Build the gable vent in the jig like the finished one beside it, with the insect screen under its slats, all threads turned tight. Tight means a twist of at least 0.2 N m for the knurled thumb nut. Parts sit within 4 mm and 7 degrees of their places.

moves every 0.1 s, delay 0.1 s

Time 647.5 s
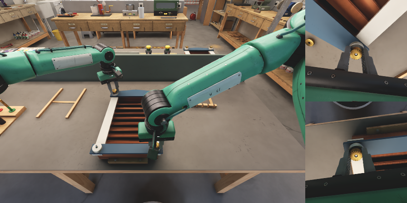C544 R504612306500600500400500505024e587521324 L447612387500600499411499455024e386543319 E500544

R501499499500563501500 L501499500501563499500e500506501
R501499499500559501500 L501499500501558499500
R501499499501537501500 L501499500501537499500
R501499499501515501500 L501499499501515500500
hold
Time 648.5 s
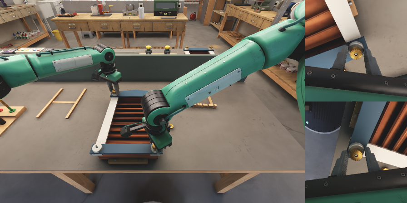C544 R504612306501600500451501587036e584516323 L447613387500600500415500552036e385546319 E500544

R501499499500496500500 L501499499501496500500e503496501
R501499499500475500500e502503500 L501499499500475500500e504496500
R501499499500452499500 L501498499500452500500
R501499499500441499500 L501499499500441500500e503499502
R501500499500438499500 L500500499500438500500
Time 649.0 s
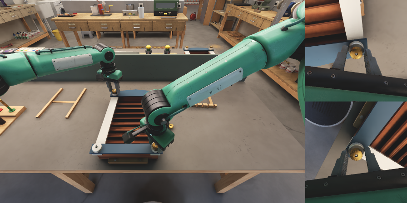C544 R504612306500600500425500566036e585516323 L447612387500600500402500520036e385544319 E500544

R500500499500438500500 L500499499500438500500e503495501
R500500499500438499500 L501498499500438500500
R501499499500438499500 L501498499500438500500e505494502
R501499499500438499500 L500499499500438500500
R501499499500437499500e503509502 L500498499500438500500
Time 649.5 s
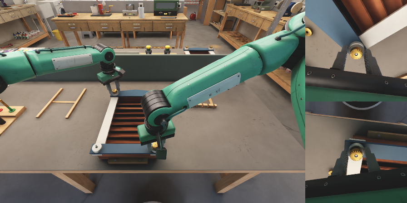C544 R504612306500600500408500461036e587523325 L447612387500600500439500421036e386541318 E500544

R500499499500438499500 L501498499500438500500
R500499499500438499500 L501498499500438500500e504494501
R501500499499438499500 L501499499500438499500
R501500499499438499500 L501499499500438499500e504494501
R500500498500438500500 L500500498499438500500
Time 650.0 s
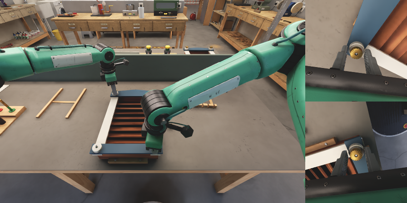C544 R504612306501600500496500400036e589528326 L447612387500600500545500410036e387539318 E500544

R500499499500437500500e503507501 L500498499499438500500e505494502
R501499499500438499500 L500498499500438500500
R501499499500438499500 L501498499500438500500e505493501
R501500498500438499500 L500500498500438500500
R501499499500438499500 L501498499500438500500e505493501
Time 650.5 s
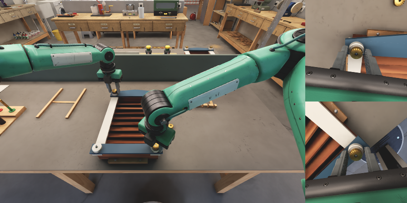C544 R504612306500600500588500453036e590532327 L447612387500600500600500501036e388535318 E500544

R500499499500437499500 L501499499500438500500
R500499499500437499500e502506501 L501498499500438500500e506493502
R500499499500438499500 L500499499500438500500
R501499499500439499500 L500498499500438499500e507490501
R501500499500438499500 L500499499500438499500
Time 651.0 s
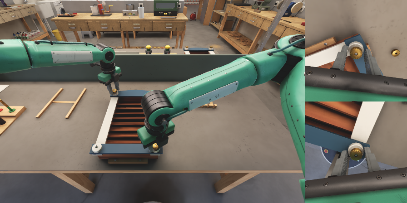C544 R504612306500600500574500567036e591536328 L447612387500600500533500594036e390530318 E500544

R501500499500437499500e503506501 L500498499500437500500
R500499499500442499500 L501499499500442500500
R500499499500462499500 L501498499500462500500
L500499499
hold
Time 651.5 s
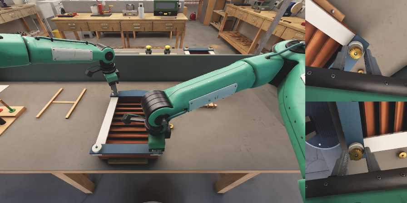C544 R504612306500600500495500600036e591539328 L447612387500600500448500586036e392526318 E500544

hold
R501499499500500500464 L501499499500500500464
hold
L500499499
hold
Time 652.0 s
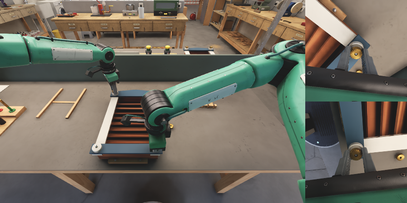C544 R504612306500600500493500600025e591539328 L447612387500600499446501584025e392527318 E500544

R501499498500504500500 L500499499501504500500
R501499498500525501500e501497499 L500499499501525500500e501504502
R501500498500548501500 L500499499501548501500
R501499499500560501500 L500499499501560501500
R501499499500563501500e500495499 L500499499500562501500e498512502
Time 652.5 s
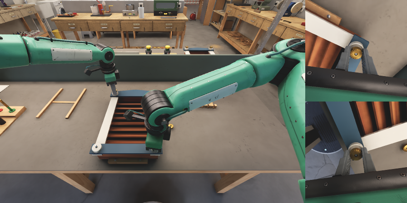C544 R504612306500600500527500596025e591537328 L447612387500600500478500598025e391528318 E500544

R501499499500563501500 L501499499500561500500
R501499499500563501500e500494499 L501499499500562500500e500510502
R501499499500562501500 L501499499500562500500
R501499499501562501500e500494499 L501499498501562500500e499509502
R501499499501562501500 L501499498501562500500
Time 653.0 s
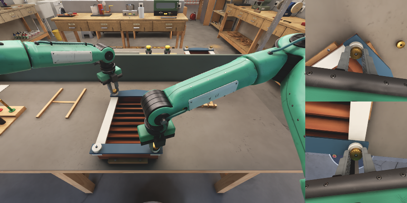C544 R504612306500600500598500518025e590534328 L447612387500600500578500563025e389533318 E500544

R501499499500562501500e500493498 L501499498501562500500e500509503
R501499499500562501500 L501499499500563500500
R501499499501562501500 L501499499500563500500e500509502
R501499499501562501500 L501499499500562500500
R501499499501562501500e500492498 L501499499501561500500e501507503
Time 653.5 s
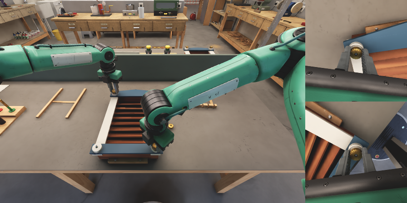C544 R504612306501600500559499419025e589531327 L447612387500600500590500456024e387537318 E500544

R501499499501563501500 L501499499501562500500
R501499499501563501500e499491498 L501499499501562500500e501506502
R501499498501562501500 L501499499501562501500
R501499498501562501500e498491497 L501499499501562501500e501506502
R501499498501563501500 L501499499501563500500
